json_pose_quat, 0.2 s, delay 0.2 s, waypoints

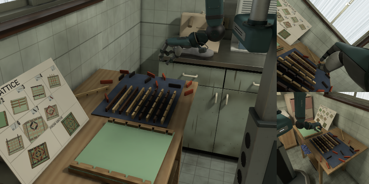R 153 455 231, 10 42 -90, 21 88 43, 4, tips 15 33 124, 16 60 125, 6 44 75. Base. Camera -1007 493 662, 89 6 -45, 7 -100 1
{"arm": {"position": [0.153, 0.455, 0.231], "rotation": [0.026, 0.114, 0.968, 0.221], "gripper": 0.004, "thumb": [0.015, 0.033, 0.124], "index": [0.016, 0.060, 0.125], "middle": [0.006, 0.044, 0.075]}, "base": [0.000, 0.000, 0.000]}

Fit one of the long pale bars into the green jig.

{"arm": {"position": [0.154, 0.455, 0.195], "rotation": [0.028, 0.119, 0.967, 0.224], "thumb": [0.015, 0.032, 0.124], "index": [0.016, 0.061, 0.126], "middle": [0.007, 0.043, 0.075]}}
